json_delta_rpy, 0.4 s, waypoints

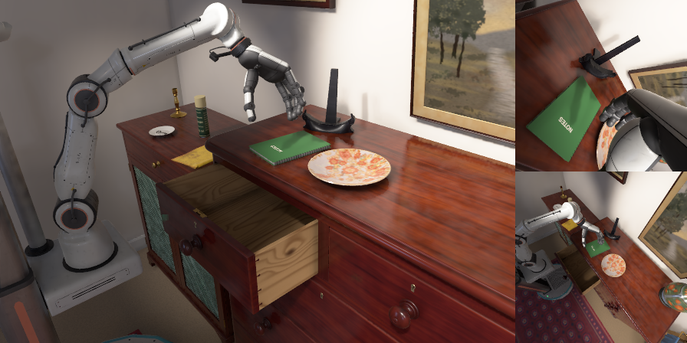R 582 -319 1345, -25 -46 -85, 96 -19 -18, 110, tips 21 1 176, 30 132 178, 6 132 178, -18 133 173, -39 135 152. Camera -141 -1214 1753, 53 72 -46, 79 -61 -6

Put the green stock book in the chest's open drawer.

{"arm": {"position": {"x": 119.8, "y": 6.8, "z": -45.6}, "rotation": {"roll": -10.3, "pitch": -0.6, "yaw": -0.9}, "grip": 0.80, "thumb": {"thumb_x": 0.1, "thumb_y": 0.3, "thumb_z": -0.1}, "index": {"index_x": -0.1, "index_y": -0.6, "index_z": -0.1}, "middle": {"middle_x": 0.0, "middle_y": 0.2, "middle_z": 0.0}, "ring": {"ring_x": 0.0, "ring_y": 0.0, "ring_z": 0.1}, "little": {"little_x": 0.3, "little_y": 0.7, "little_z": -0.3}}}
